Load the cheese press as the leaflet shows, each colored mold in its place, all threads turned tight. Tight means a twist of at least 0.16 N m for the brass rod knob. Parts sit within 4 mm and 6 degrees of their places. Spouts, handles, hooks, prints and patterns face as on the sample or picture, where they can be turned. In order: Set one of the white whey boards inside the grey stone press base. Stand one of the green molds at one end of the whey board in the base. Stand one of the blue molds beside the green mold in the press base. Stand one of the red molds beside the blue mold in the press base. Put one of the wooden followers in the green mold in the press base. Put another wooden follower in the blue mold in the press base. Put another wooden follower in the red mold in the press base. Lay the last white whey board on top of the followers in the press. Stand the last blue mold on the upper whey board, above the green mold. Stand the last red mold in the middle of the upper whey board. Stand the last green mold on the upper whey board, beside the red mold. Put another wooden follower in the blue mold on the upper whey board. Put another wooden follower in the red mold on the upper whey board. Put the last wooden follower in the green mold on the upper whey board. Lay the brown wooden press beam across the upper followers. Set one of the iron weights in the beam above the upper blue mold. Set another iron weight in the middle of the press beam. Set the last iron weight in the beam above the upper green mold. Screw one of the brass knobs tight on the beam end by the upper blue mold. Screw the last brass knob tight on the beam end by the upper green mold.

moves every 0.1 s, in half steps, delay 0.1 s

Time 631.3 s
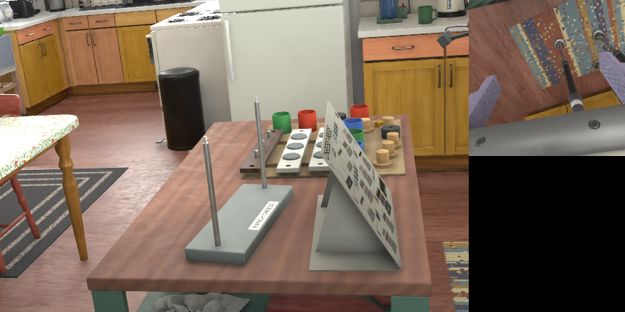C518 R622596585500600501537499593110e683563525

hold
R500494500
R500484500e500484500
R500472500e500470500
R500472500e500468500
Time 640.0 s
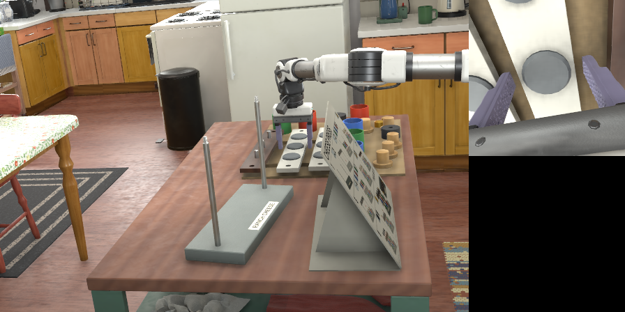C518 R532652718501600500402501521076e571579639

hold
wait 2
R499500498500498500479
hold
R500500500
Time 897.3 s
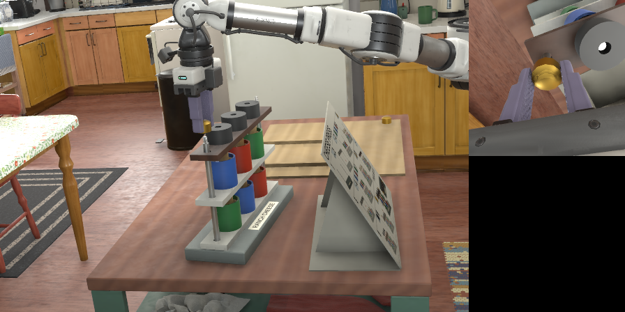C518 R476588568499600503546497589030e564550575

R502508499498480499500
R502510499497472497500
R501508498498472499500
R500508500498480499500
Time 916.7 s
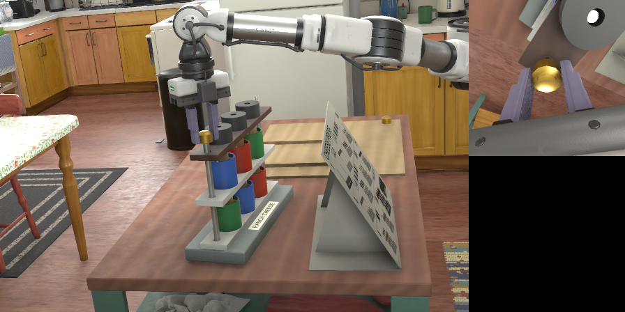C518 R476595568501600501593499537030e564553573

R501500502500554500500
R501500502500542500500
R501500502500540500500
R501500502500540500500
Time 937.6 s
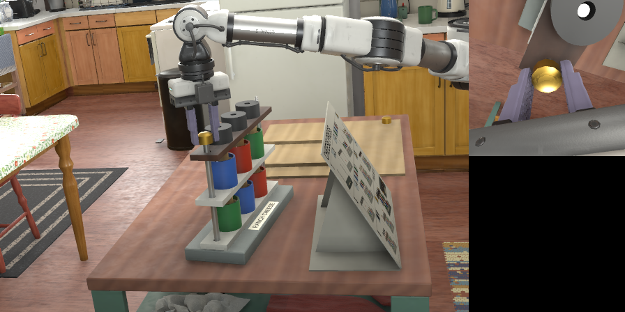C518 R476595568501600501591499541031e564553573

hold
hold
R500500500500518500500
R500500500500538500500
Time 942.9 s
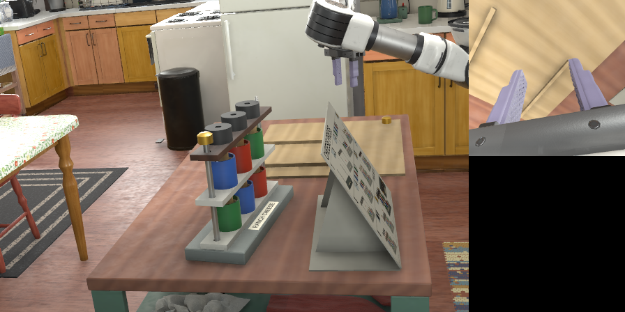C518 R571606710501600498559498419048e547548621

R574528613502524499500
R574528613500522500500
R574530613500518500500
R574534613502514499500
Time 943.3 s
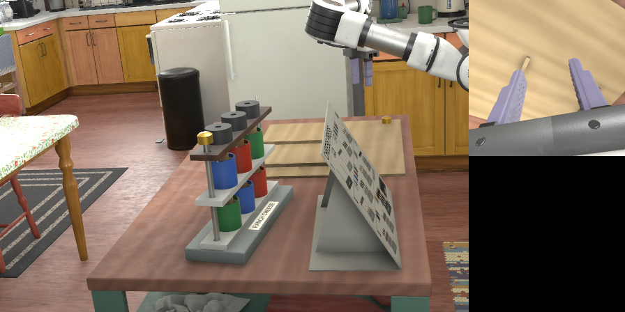C518 R586612733501600497544497410048e549550648

R572538611502512499500
R572542611502510499500e552536616
R569548610502506499500e559542612
R565558603e563548603
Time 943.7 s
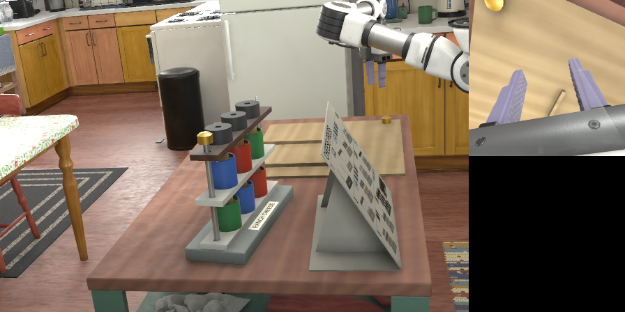C518 R601620755501600497537497407048e559556673

R558564592e563544588
R545568573e556534568
R528566550
R514552527
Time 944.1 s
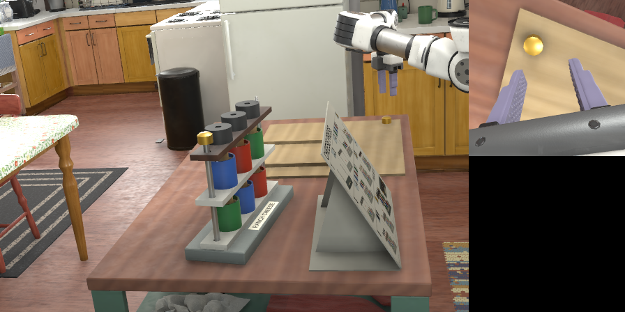C518 R613633772501600497536497407048e572564692

R503536512
R499518502
hold
hold
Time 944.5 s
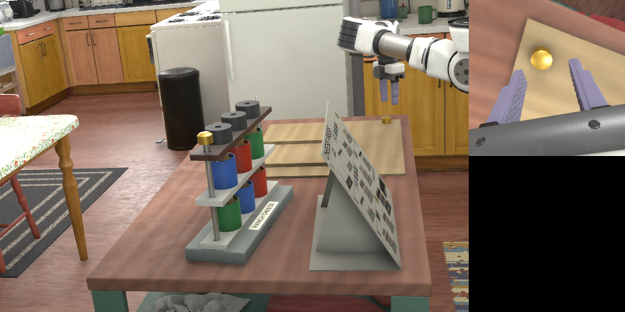C518 R614640774501600498537497407048e574568695

hold
R495506504
R491518505
R489540507
R488556508502498501500
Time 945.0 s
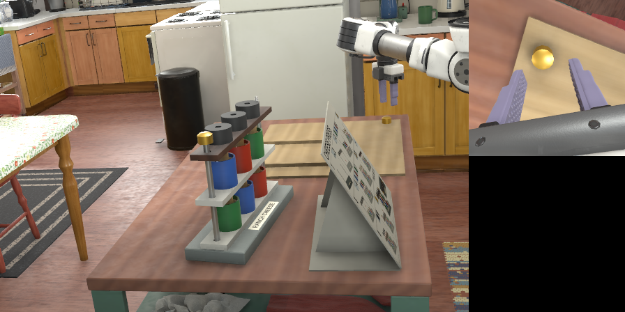C518 R613641775501600498537497407048e574569695

R493560504
R496554501
R500540500
R501526502
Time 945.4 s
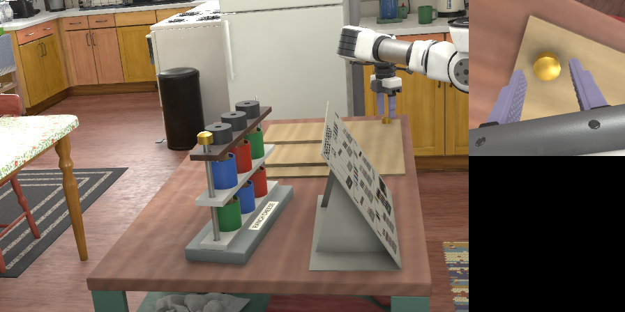C518 R611652775501600499537498407048e574575696

R500512500
hold
hold
R500500500
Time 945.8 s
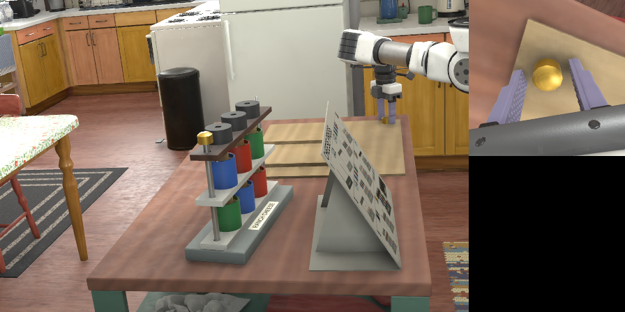C518 R611656775501600499537499407048e574576696

hold
R500500500500500500479
hold
hold
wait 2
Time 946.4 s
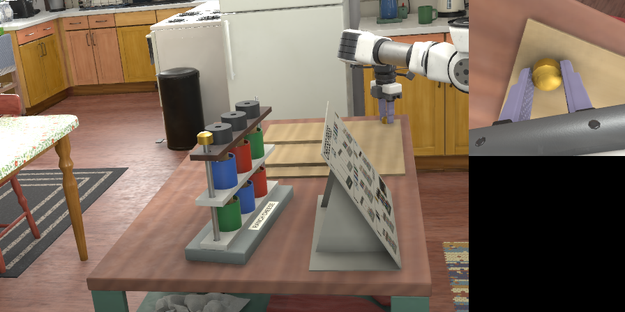C518 R611656775501600499538499407031e574576696

hold
R500500500500500500496
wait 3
R500494500
R500484500
R494468491
R481452476
R463442454
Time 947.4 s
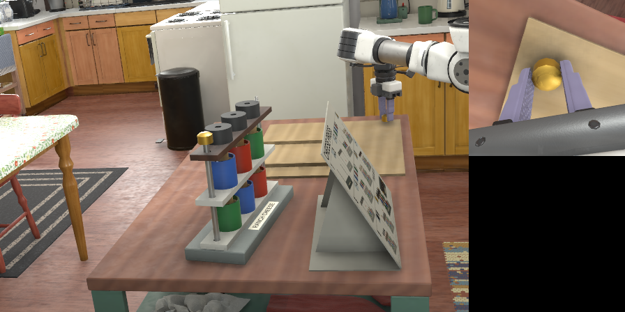C518 R611653775501600499537499407030e574575695

R444438430
R431438413
R422440403
R421444399
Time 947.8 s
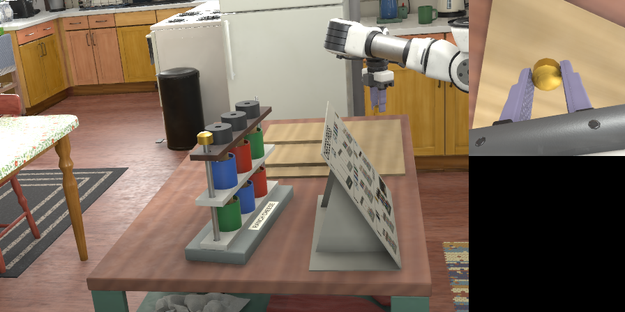C518 R601641763501600500538499407030e562566683

R419448400
R419450400498494501500
R418450398500488500500
R418450398500478500500
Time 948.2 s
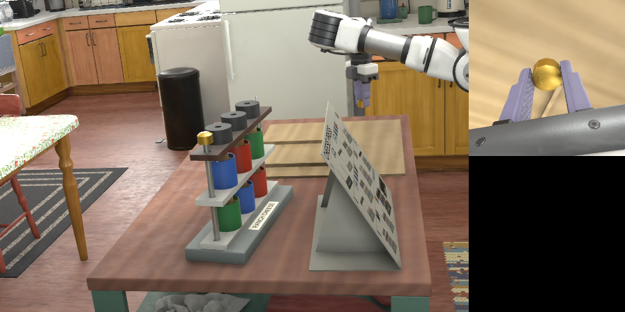C518 R585630743501600500539499408030e551557660

R418450398499468498500e479474377
R418452398498460499500e480502379
R418454396498454499500e486508379
R418452398500448500500
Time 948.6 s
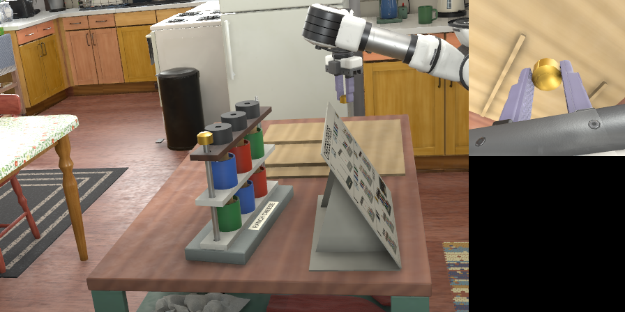C518 R569620723501600500556500417030e546552635

R418450398500446500500
R420450397500448500500
R418452398500448500500
R418452398500448500500
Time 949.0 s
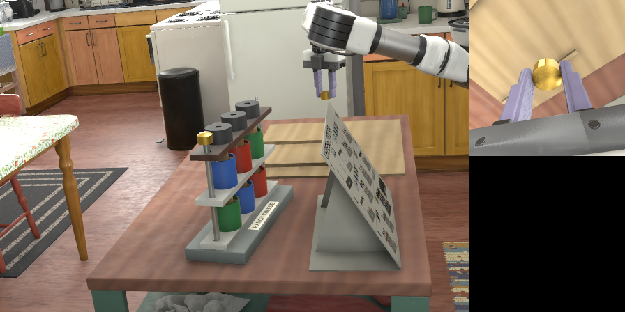C518 R553610702501600501582500443030e548549612

R419452400500448500500e535484414
R419452400500448500500
R419454400500448500500
R418454398500448500500
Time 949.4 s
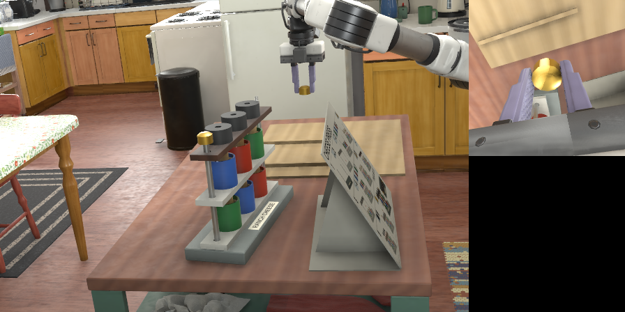C518 R538602685501600501596500471030e555545593

R418454398500452500500
R418456398500458500500
R421460399500468500500e524498465
R428466410500478500500
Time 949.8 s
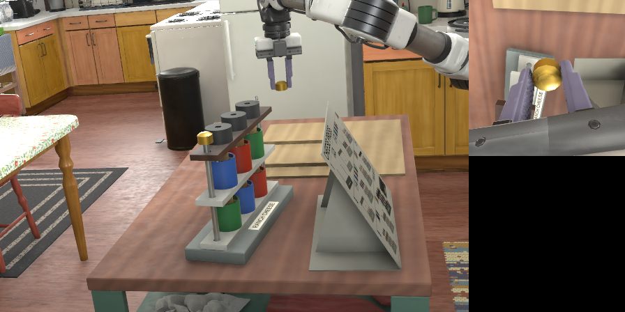C518 R519592662501600502600499509030e563542582

R440476423500488500500
R455488442498494501500
R471500462
R484504479
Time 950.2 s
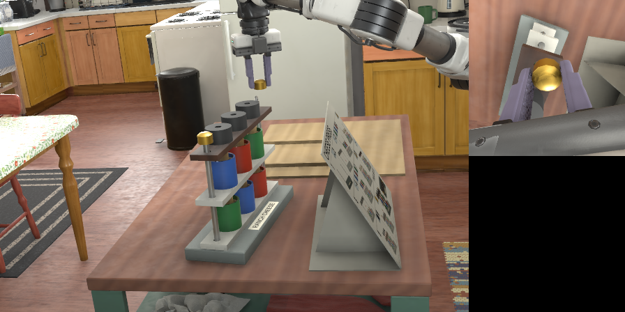C518 R507587646501600502598499520030e566542578

hold
hold
R501500502
hold
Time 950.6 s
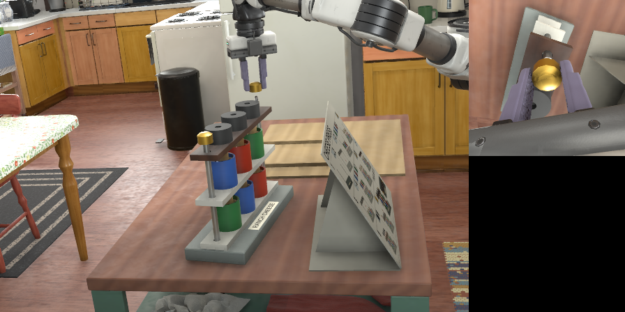C518 R505587643501600502598499520030e566543578

R500502500500498500500
R500504500500490500500
R500508500500480500500
R500508500498474501500
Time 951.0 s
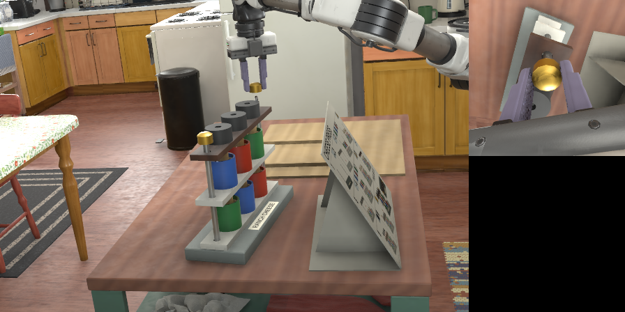C518 R505588643501600502597499523030e566543578

R500510500498472499500
R500510500499480498500
R500510500500490500500
R500510500
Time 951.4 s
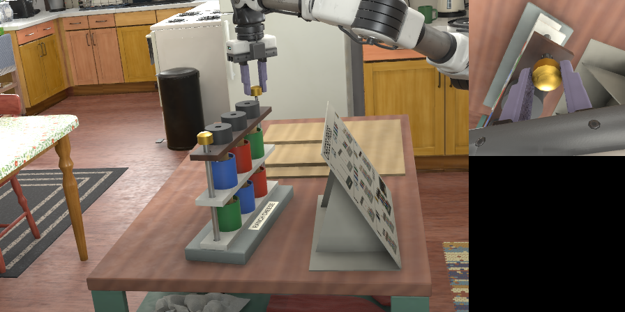C518 R505590643501600501592499539030e566542578

R500510500
R500512500
R500510500
hold
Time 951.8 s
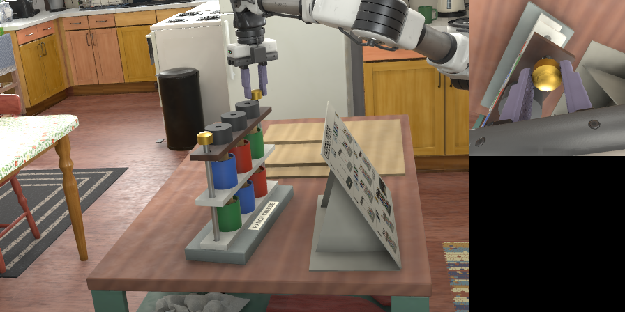C518 R505592643501600501592499540030e566542578

hold
R501504502500528500500
R501504502500560500500
R501506502500592500500
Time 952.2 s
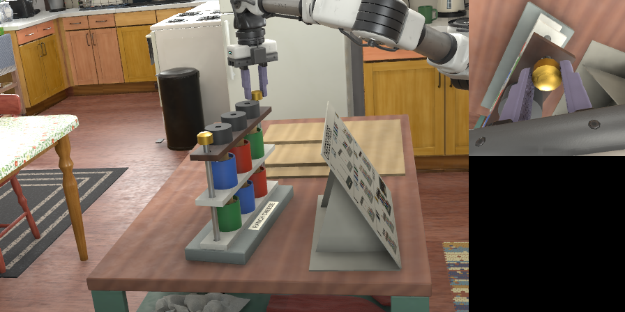C518 R505593643501600501594499535030e566543577

R501506502500608500500e484538494
R501506502500616500500
R501506502500618500500
R501506502500620500500
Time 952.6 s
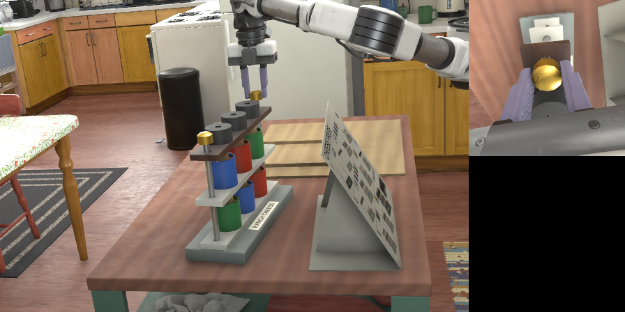C518 R505592643501600501595500468030e563549576

R501506502500620500500
R501506502500620500500
R501506502500618500500e494516500
R501506502500618500500e498504501
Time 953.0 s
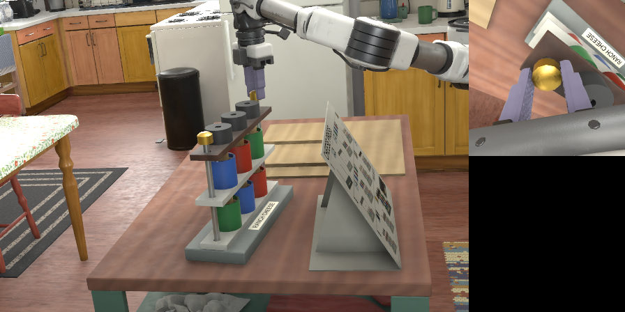C518 R505592643501600501541500409030e561554576

R501506502500620500500
R499506502500620500500e498504501
R499506502500620500500e500498500
R499506502500618500500
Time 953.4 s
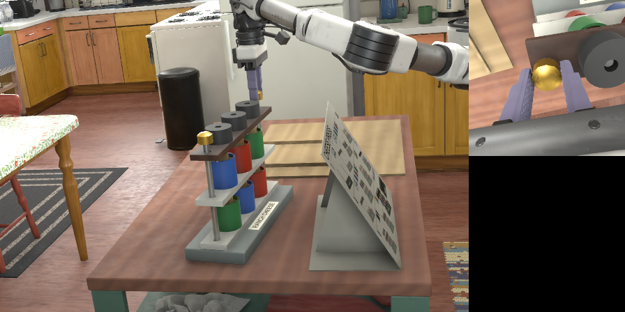C518 R505592643501600501462501407030e561555576

R501506502500618500500e500502500
R501506502500620500500e502498499
R501506502500620500500
R501506502500620500500e496512499
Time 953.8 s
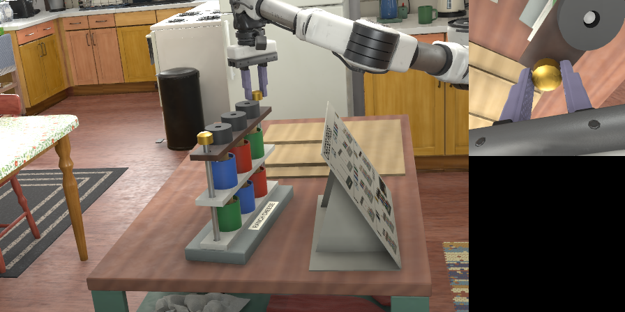C518 R505593643501600500407501463030e561555576

R501506502500618500500e500500500
R501506504500618500500
R501506504500620500500e499506498
R501506504500620500500e502496499
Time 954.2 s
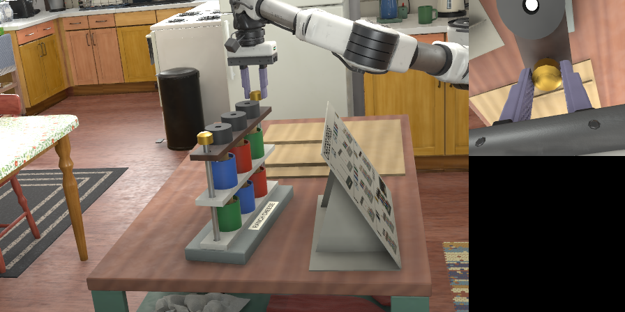C518 R505593643501600500409501542030e561555576

R501506502500620500500
R501506502502618499500e498508499
R501506502502620499500e501500498
R501506502500620500500
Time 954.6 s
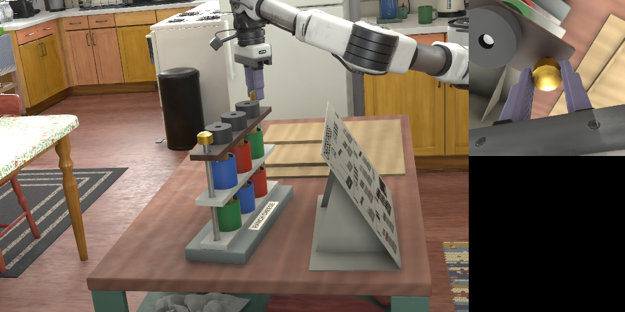C518 R505593643501600500468500595030e560556576

R501506502500616500500
R501506502502602499500
R501506502500584500500
R501506502500552500500
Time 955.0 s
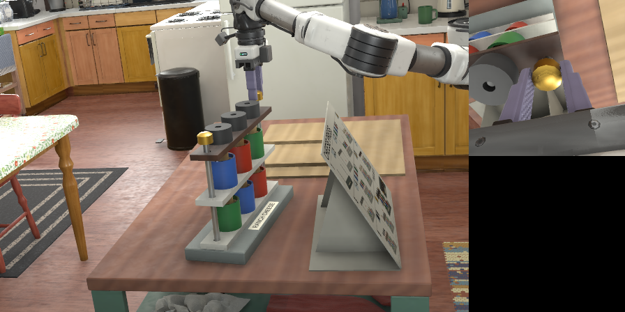C518 R505593643501600500544499590030e560558576

hold
hold
hold
R500500500
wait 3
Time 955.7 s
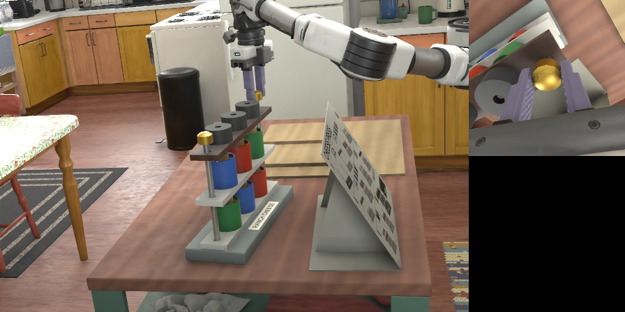C518 R505593643500600500563499578030e559559576

R500500500500500500510
R500500500500500500508
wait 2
R500502500500490500500
R501504502499464498500
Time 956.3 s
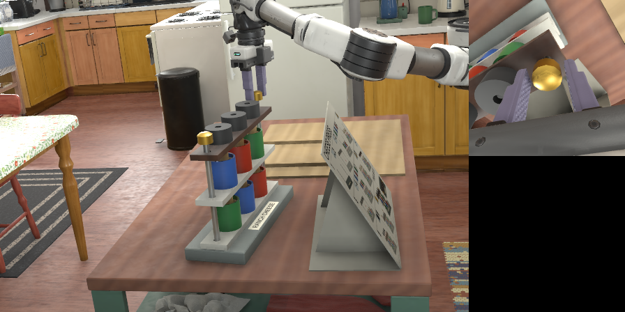C518 R505593643500600500563499578038e559559576

R501506502499432498500
R501504502500406500500
R500502500500392500500
R499500498500386500500
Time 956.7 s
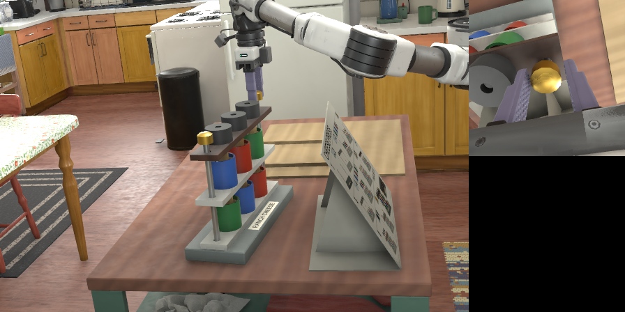C518 R505594643501600500526500596038e560557576

R499500498500384500500
R500500500500384500500
R501498502501384502500
R500500500500384500500
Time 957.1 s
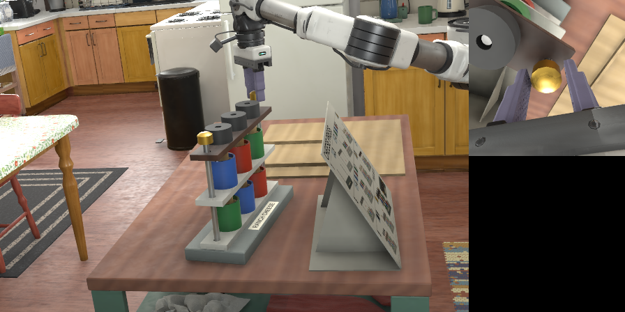C518 R505594643501600500449500586038e562552576

R500500500500384500500e516464504
R500500500500384500500e511478501
R500498500500384500500e504494499
R500500500500384500500e501500498
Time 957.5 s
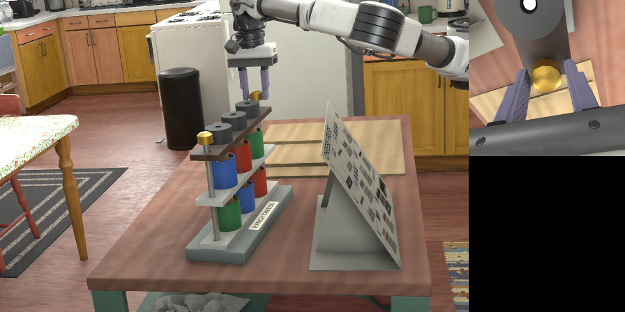C518 R505594643501600500403501523038e564546577

R500500500500384500500e499506498
R500500500500384500500
R500500500500384500500e498506499
R500500500500384500500e499500498
